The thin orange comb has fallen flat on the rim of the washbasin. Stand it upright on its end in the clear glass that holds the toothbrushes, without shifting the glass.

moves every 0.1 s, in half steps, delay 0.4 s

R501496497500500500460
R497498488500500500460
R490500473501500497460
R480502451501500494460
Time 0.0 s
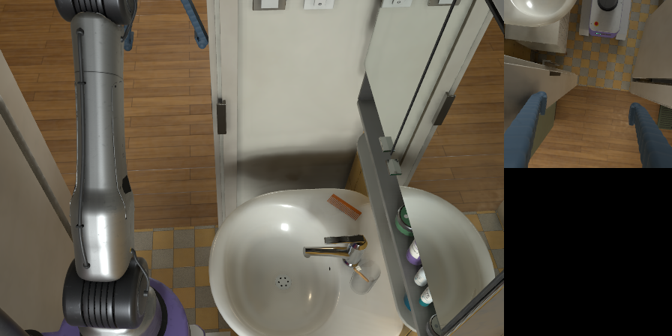C555 R444756542500600500400500492190e441631435

R474506431503500493460
R477510410500498493460
R485516393497494492469
R499526386493488490500
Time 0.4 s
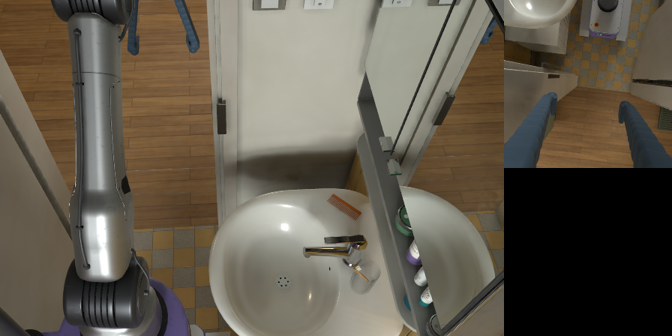C555 R442757536502600501400502492129e439628430

R517532384492484491500
R541538392490480492500
R566540404490476495500
R583544419491474497500
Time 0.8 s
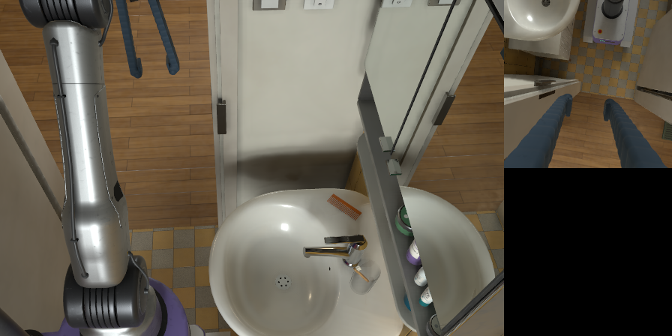C555 R439762515509600501401509487075e435617413

R595546433491474497500
R599546440492474495500
R601546446494472494500
R604546447496472493500
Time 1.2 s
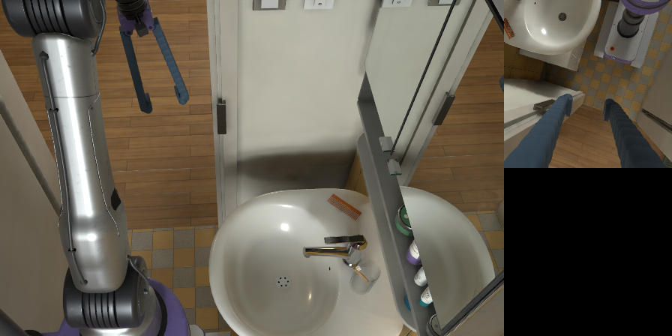C555 R452771494513599498406512469075e438612402

R603548449493472490500
R604550454491472487500
R605552455490470485500
R606550454487468484500
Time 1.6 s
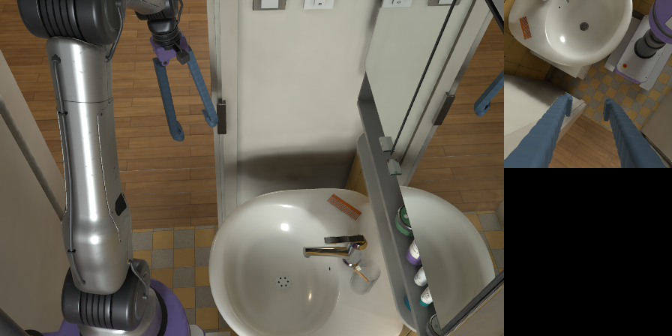C555 R474782481515599497414512450075e446611400

R605550455485468481500
R607550459486466478500
R608548460486464478500
R605542463486464478500
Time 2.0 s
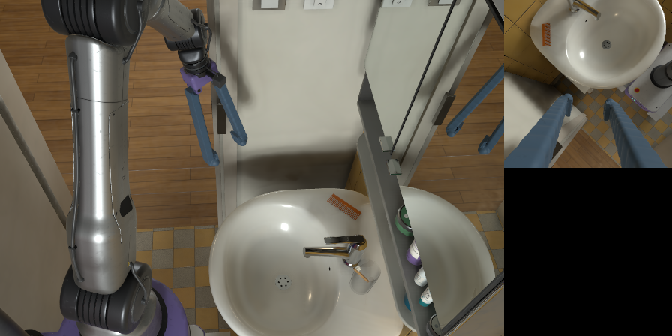C555 R497794471523597495429513431075e453614404

R598538464487464480500
R589536468488464482500
R580532469489466483500
R571530470488466486500
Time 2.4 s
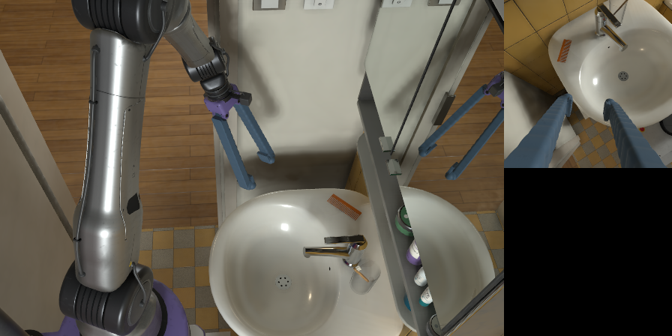C555 R520805462537593493452512413075e461619411

R566530476490466488500
R566530476491468489500
R561530479492470491500
R551526486492474491500
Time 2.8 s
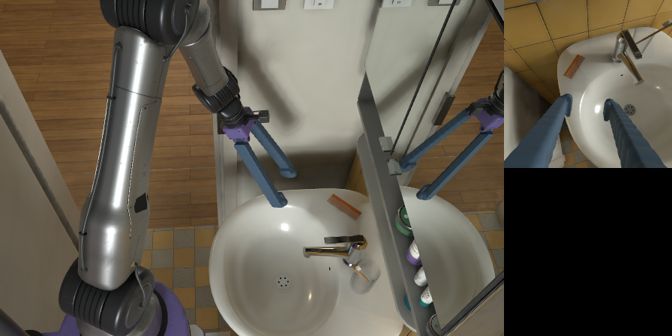C555 R538814454547588496477507403075e469623416

R541520493495480492500
R522510497
hold
R502496499
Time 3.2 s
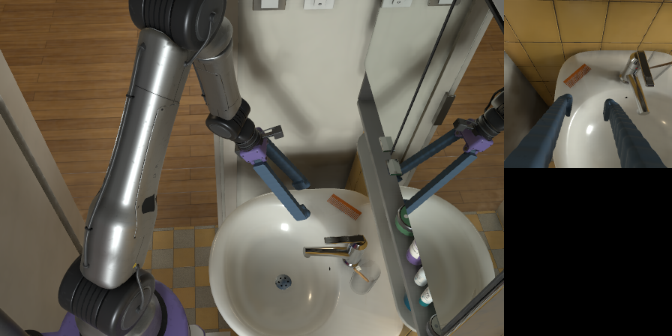C555 R551821450552585501500501400075e479628419

R500496500499498498500
hold
R503498501500502500478
R518500505502508499500
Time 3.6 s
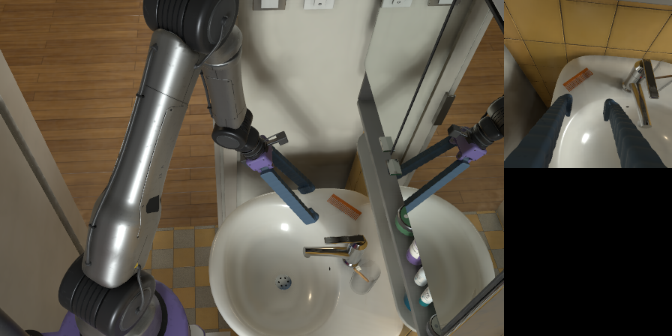C555 R553822450554584503504500400075e482630421

R535504510501516497500
R555510519499524496500
R571514525501532494500
R585516528500538493500
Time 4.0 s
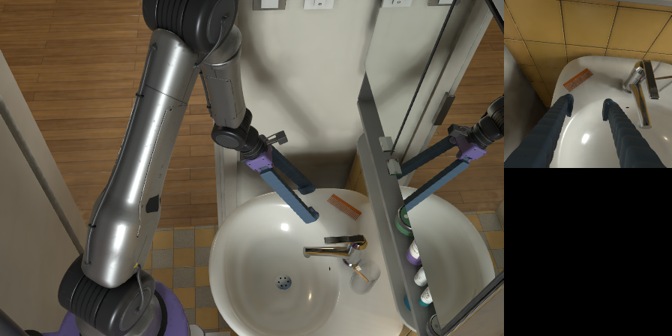C555 R555823450555584502503500400053e482631422

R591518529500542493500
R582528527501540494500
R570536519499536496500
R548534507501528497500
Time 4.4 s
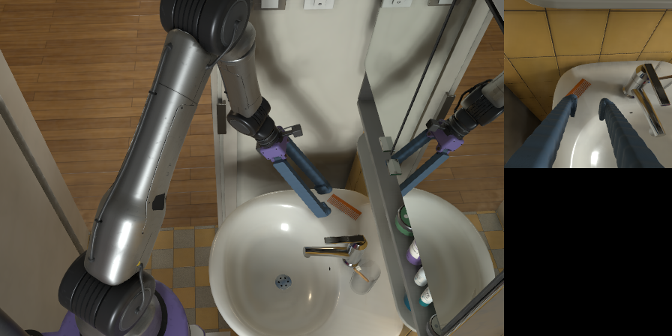C555 R570826455556582488479500402053e489640431

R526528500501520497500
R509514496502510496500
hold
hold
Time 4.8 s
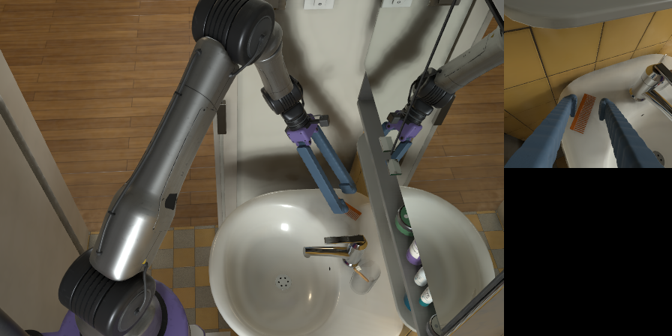C555 R585834460550582472453499412053e500656441

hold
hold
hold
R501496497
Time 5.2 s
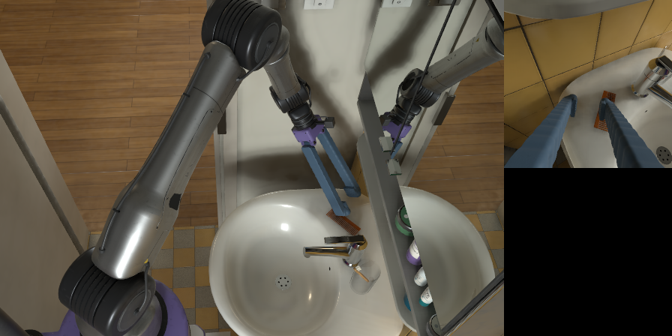C555 R586836460550581470449500414053e502659443

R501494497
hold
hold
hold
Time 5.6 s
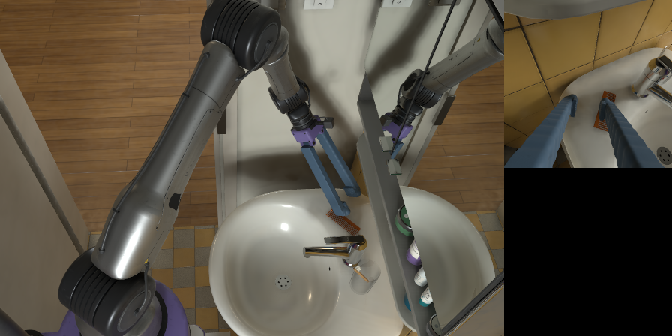C555 R586836460551581470449500414053e501659442

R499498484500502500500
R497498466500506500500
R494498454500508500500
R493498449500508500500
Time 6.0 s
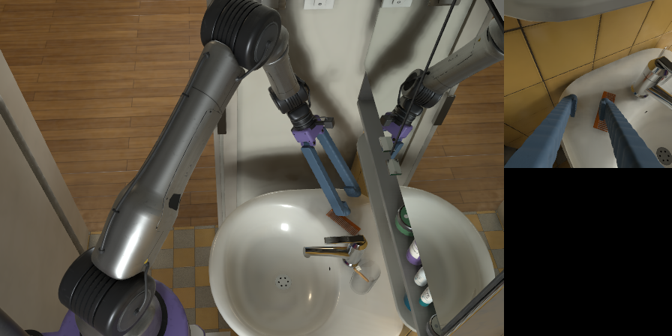C555 R586835460551581470449500414053e501659442

R494500454498506501500
R494500466498504501500
R495500482
R498498494500502500500
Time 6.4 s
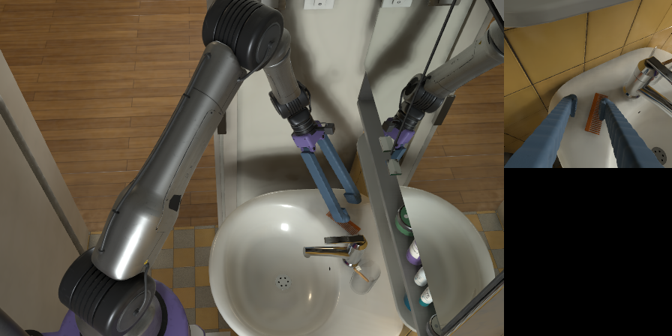C555 R585836451549581468445501417053e503657440

hold
hold
hold
R502500499
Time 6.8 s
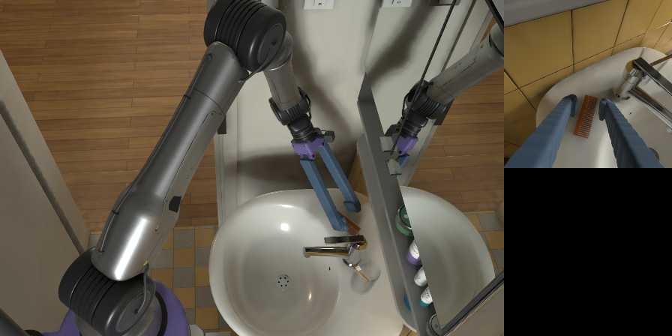C555 R584836446548581467443500418053e503656438

R502504499
R500504500
R499504498
R499504498
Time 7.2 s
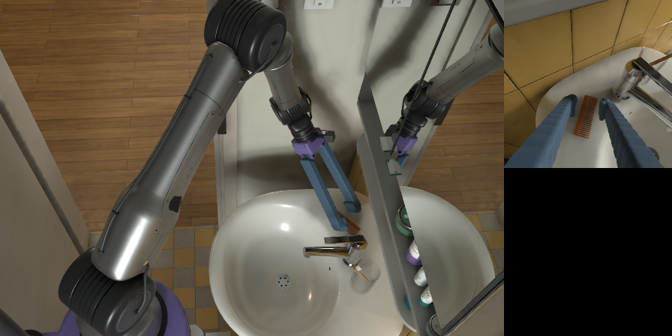C555 R585836446548581467443500418053e504656438

R502506499
R502506499
R499506498
R499506498
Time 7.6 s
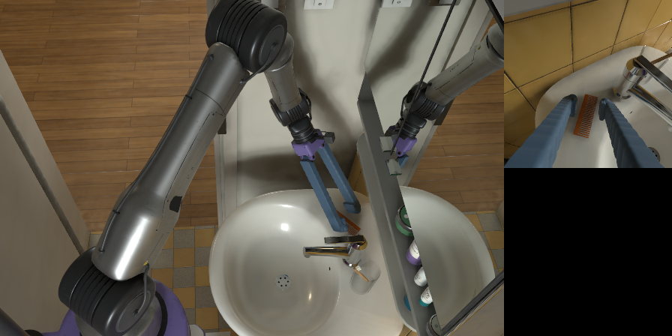C555 R584838446548581466443500418053e504657439

R500508500
R500508500
R499508498
R499498498
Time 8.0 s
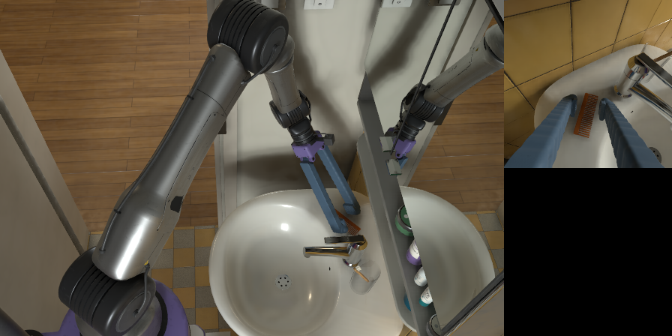C555 R584840446548581466443500418053e505659440

hold
hold
hold
hold
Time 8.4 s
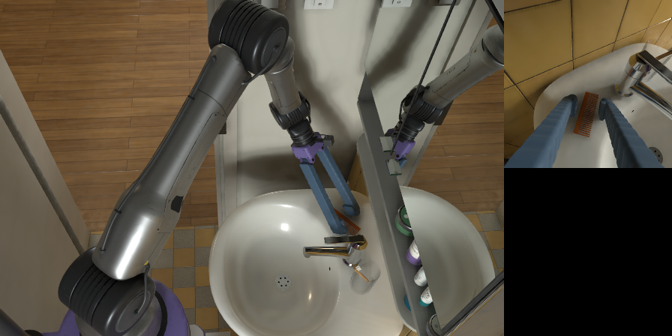C555 R585841446548581466443500418053e505660441

hold
R501494497
R501492497500500500474
hold
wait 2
